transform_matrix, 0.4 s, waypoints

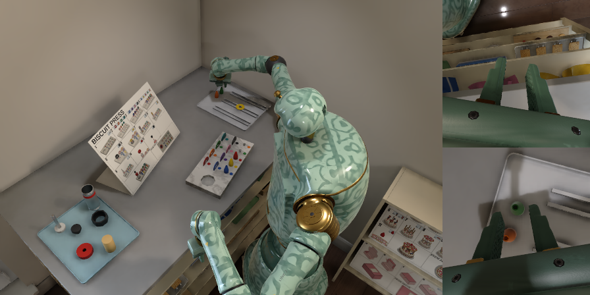R 315 -777 75, -9 -49 -87, -99 17 1, 32. L 394 223 105, 0 0 -100, 90 44 0, 26. Base. Camera 383 761 1215, -3 -68 -73, -100 3 2
right matrix: -0.142 -0.986 -0.087 0.315 -0.856 0.167 -0.490 -0.777 0.498 0.005 -0.867 0.075; gripper: 0.032
left matrix: -0.441 0.898 -0.002 0.394 0.898 0.441 -0.001 0.223 0.000 -0.002 -1.000 0.105; gripper: 0.026
base: 0.000 0.000 0.000

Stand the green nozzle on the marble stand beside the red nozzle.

right matrix: -0.171 -0.981 -0.095 0.314 -0.844 0.196 -0.500 -0.786 0.508 -0.006 -0.861 0.069; gripper: 0.036
